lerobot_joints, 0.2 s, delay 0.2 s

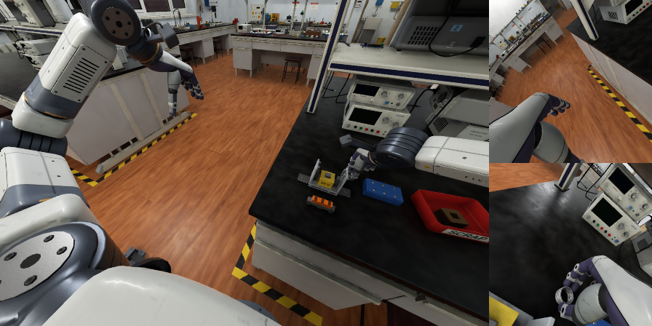R joints 109 33 -119 97 -114 55 -104, 635 -134 25, 0 0 -100, 100 0 0, 25, tips 15 27 125, 24 67 126, 6 68 126, -10 40 66, -21 39 60. L joints 81 77 -41 113 83 -97 31, 467 392 242, 0 0 -100, -100 0 0, 96, tips 15 12 123, 21 -106 124, 4 -106 125, -13 -107 122, -28 -104 102. Torso joints 535. Base. Camera 124 36 450, 64 32 -70, 44 -90 0
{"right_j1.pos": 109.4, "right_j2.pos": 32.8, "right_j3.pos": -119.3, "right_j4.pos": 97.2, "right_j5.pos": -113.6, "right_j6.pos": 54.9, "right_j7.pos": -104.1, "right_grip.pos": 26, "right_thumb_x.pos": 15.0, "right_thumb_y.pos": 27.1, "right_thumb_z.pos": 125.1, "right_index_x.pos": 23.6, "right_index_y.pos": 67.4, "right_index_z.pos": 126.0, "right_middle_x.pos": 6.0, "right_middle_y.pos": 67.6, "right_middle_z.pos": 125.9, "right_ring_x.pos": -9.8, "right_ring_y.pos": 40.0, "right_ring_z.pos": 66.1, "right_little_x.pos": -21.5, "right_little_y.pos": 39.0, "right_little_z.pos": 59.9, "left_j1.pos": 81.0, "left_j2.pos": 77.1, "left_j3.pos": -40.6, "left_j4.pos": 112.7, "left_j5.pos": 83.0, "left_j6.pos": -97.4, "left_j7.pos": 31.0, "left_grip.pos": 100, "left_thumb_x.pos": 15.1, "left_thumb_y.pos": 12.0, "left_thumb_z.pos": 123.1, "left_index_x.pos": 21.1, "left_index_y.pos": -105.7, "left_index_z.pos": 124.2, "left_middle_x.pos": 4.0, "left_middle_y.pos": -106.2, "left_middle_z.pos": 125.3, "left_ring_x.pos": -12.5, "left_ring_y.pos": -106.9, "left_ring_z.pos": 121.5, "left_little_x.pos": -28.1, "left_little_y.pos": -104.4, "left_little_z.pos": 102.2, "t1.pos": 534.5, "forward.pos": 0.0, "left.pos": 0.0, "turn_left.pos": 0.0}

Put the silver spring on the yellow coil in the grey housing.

{"right_j1.pos": 108.6, "right_j2.pos": 32.7, "right_j3.pos": -119.6, "right_j4.pos": 96.9, "right_j5.pos": -114.4, "right_j6.pos": 54.4, "right_j7.pos": -103.6, "right_grip.pos": 8, "right_thumb_x.pos": 16.8, "right_thumb_y.pos": 44.1, "right_thumb_z.pos": 119.1, "right_index_x.pos": 22.8, "right_index_y.pos": 59.8, "right_index_z.pos": 123.6, "right_middle_x.pos": 6.0, "right_middle_y.pos": 60.9, "right_middle_z.pos": 122.6, "right_ring_x.pos": -9.8, "right_ring_y.pos": 40.0, "right_ring_z.pos": 63.6, "right_little_x.pos": -21.0, "right_little_y.pos": 39.0, "right_little_z.pos": 57.4, "left_j1.pos": 81.0, "left_j2.pos": 77.0, "left_j3.pos": -40.6, "left_j4.pos": 112.7, "left_j5.pos": 83.0, "left_j6.pos": -97.4, "left_j7.pos": 31.0, "left_grip.pos": 100, "left_thumb_x.pos": 15.1, "left_thumb_y.pos": 12.0, "left_thumb_z.pos": 123.1, "left_index_x.pos": 21.1, "left_index_y.pos": -105.7, "left_index_z.pos": 124.2, "left_middle_x.pos": 4.0, "left_middle_y.pos": -106.2, "left_middle_z.pos": 125.3, "left_ring_x.pos": -12.5, "left_ring_y.pos": -106.9, "left_ring_z.pos": 121.5, "left_little_x.pos": -28.1, "left_little_y.pos": -104.4, "left_little_z.pos": 102.2, "t1.pos": 534.5, "forward.pos": 0.0, "left.pos": 0.0, "turn_left.pos": 0.0}
